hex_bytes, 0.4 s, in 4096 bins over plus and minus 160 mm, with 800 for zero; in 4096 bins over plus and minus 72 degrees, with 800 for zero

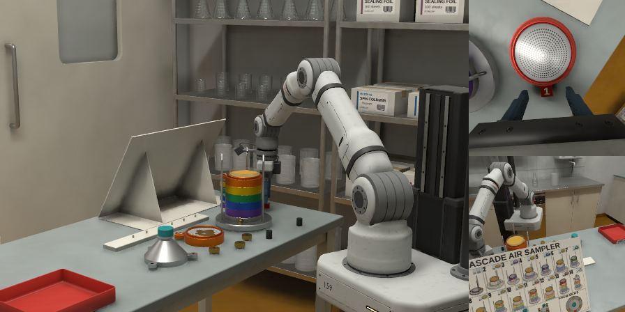R 100 583 2171, -1 100 0, 15 0 99, 66. Base. Camera 621, 0 20 98, 100 0 0

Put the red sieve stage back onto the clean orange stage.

7FE8028D9800800800AB2800800800
